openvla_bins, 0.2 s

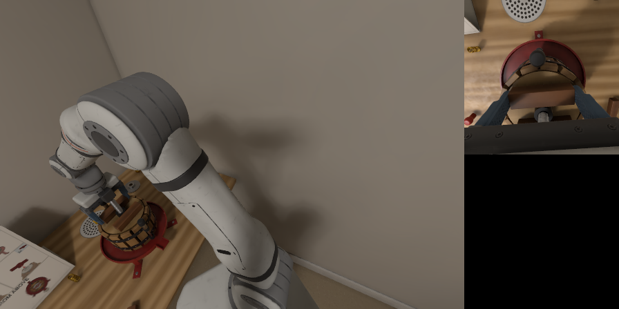R -404 181 600, 0 73 68, 41 -62 67, 94. Base. Camera 765, 0 -73 -68

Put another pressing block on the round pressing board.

128 128 128 128 128 128 243 128 128 128
